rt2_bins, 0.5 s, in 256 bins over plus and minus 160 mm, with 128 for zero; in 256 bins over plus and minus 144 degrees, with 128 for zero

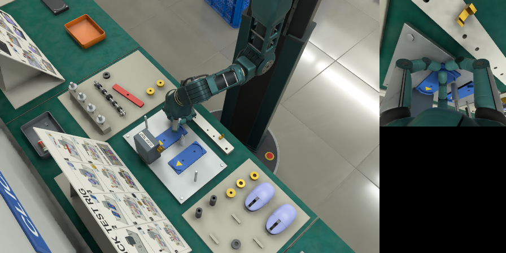R 308 -132 8, 11 3 -99, 13 99 4, 11, tips 0 -13 136, 13 7 137, -11 6 136. Base. Camera 819 212 1051, -44 -25 -86, -54 84 3

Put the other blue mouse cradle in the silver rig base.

0 128 128 128 128 128 128 221 128 121 130 138 131 133 117 132 134 128 128 128
